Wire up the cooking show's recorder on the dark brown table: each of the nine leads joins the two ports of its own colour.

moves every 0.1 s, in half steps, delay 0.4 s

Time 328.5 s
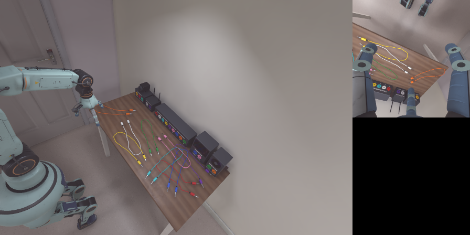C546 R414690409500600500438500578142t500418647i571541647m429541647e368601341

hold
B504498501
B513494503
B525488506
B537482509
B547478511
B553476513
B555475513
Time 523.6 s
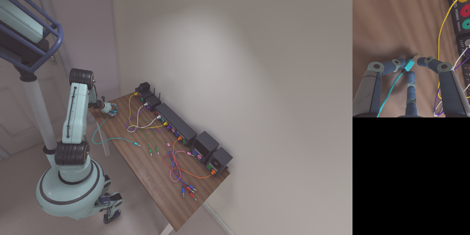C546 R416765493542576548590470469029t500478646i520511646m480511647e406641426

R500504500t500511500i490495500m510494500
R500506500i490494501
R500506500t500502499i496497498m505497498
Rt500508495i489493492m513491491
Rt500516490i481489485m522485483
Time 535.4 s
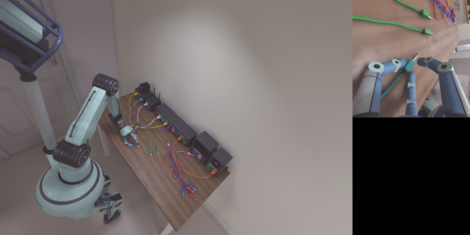C546 R474767420564564457476464410029t500479646i520511646m481512646e436643424

Rt500507497i491494495m510493495
R500502500t500512493i484491489m518488488
Rt500518488i479488483m525483480
Rt500513493i489494493m516487488
Rt500513493m517486487
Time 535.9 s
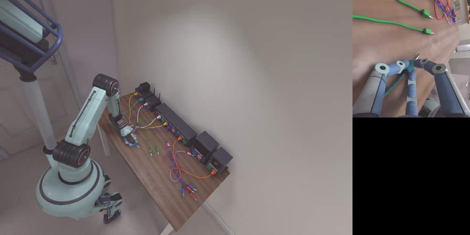C546 R474767420564564457476464410014t500486647i513507647m487510647e436644424

R500502500t500515491i489494493m520484484
Rt500517490i487492491m522483482
Rm522482482
R500500500
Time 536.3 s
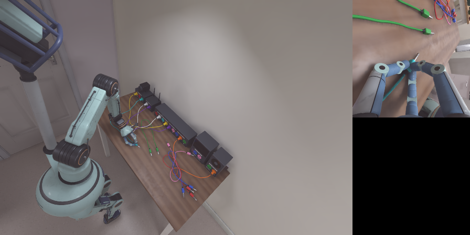C546 R474767419564564457476464410007t500487645i505503641m489509646e436644424

R498490500
R497476503500496500500
R495456503500486498500t500512493i496497498m515485488
R495440505498478498500i497498499
R499430513497472497500m515485488
R507426521497468497500i498499499
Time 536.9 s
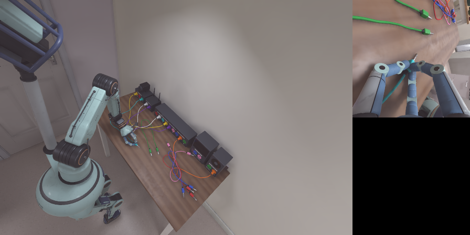C546 R474766420564564457476464410005t500487645i504502640m489509646e435643424

R517432531497466495500
R525438539497464495500
R533446546499464494500t500514493i496498498m515483487
R538450549499464494500t500513493i497498499m514484488
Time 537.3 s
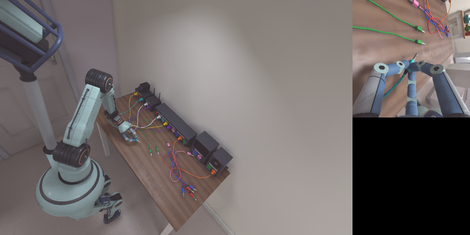C546 R474752422572562469492463407006t500486645i504502641m488508646e431633417

R540462552499464494500i496498499m515483487
R545474555499464494500t500514492
R548490559499464494500t500516491i494497497m518482484
R548506559501464494500t499518489i492495495m520481482
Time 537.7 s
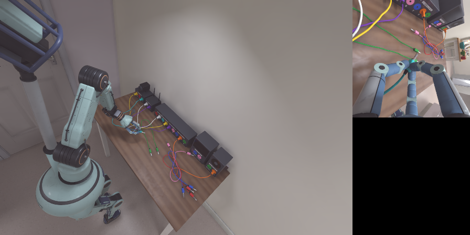C546 R479741430579559486512462408006t500486645i505502641m488508646e430623407

R546526557501462494500t499519489i491495494m521480481
R543538554501462496500i492495494
R542546552503462495500m521480481
R543550548503462495500
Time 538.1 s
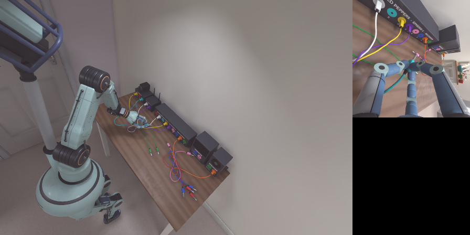C546 R488734443583556507534459415006t500486645i504502641m488508646e433621403

R543556546503462495500t499519488i493495495
R542554542503464495500
R537550535503466495500t499520488i494496496m521480480
R532546526503470497500
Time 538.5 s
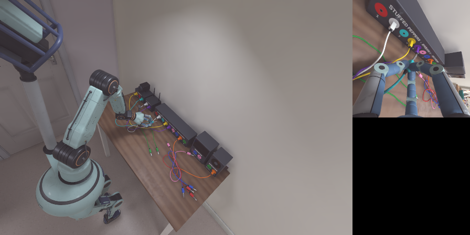C546 R499742457579552532557458429005t500486645i504502641m488507646e441627408

R524532517504478499500
R517522511502484500500
R507512505t499517490i498498499m519480483
R502506502500496500500t500513493i493496495m517490489
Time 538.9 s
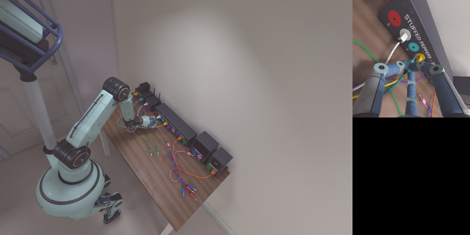C546 R506752466572548550570456444005t500486645i504502641m488507646e453638412

R500502500
hold
Rt500513494
hold
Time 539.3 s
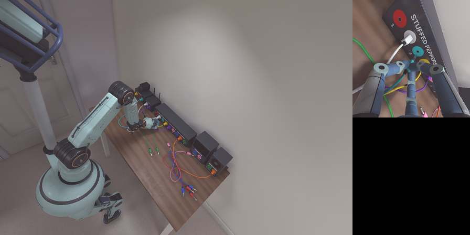C546 R510757469565547559576456452005t500486645i504502641m488507646e459644412

R505500505498500502500
R510500510
R511498512498500502500
R510500508
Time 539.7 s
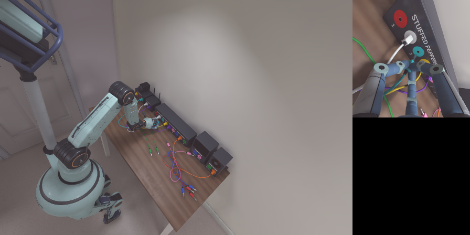C546 R510757469565547560576456452006t500486645i504502641m489509646e459644412

R510500508
R510500510
R513500513
R518500515
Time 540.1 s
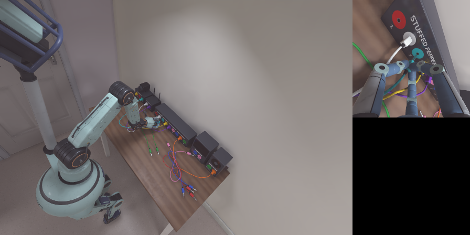C546 R512757471564549559577456453006t500486646i504502641m489509646e459644412

R518502516
R518500518t500515492i491495494m518488488
R521500520t500517491i489494493m521486486
R523500521t500519489i487493491m523485483
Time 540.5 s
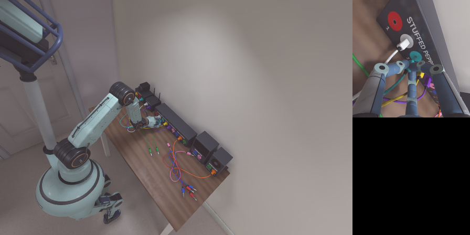C546 R514757473564549559577457453006t500486646i504502641m489509646e460644412

R523500519t500520489i486492491m525485483
R518502516
hold
hold
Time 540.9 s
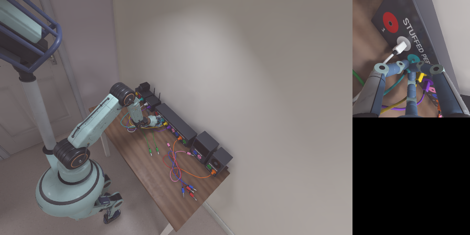C546 R517757475564549559577457453005t500487646i503502640m488508646e461645412

R508502508
R505502505
R500502502
R498502498
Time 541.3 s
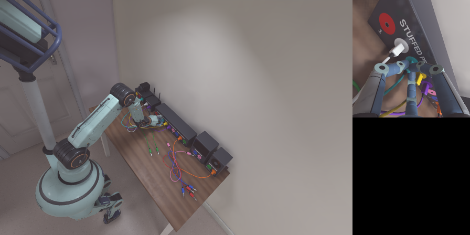C546 R518756476564549559577457453005t500487646i503501640m488508646e461646412

R498502498t500519489i486492489m524484482
hold
Rt500517490i487492490m522485484
Rt500519489i485491488m524483482
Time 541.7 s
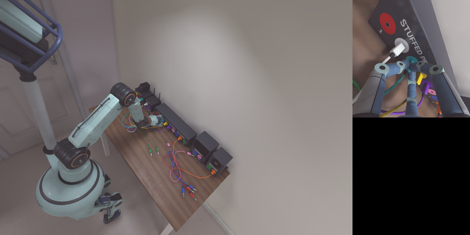C546 R518757476564549559577456453005t500487646i503502641m488508646e461646412

Rt500514492i488493491m519487487
R498500498t500505498i496498498m507495497
R497498497t500499500i501501500m499500500
R492486494t500497500i503502500m497501500
R487470487498496500500t500495499i505503500m496502499
R483450477498488502500t500492500i511506503m493503499
R485438469497480503500t500494500i512507504m494502500
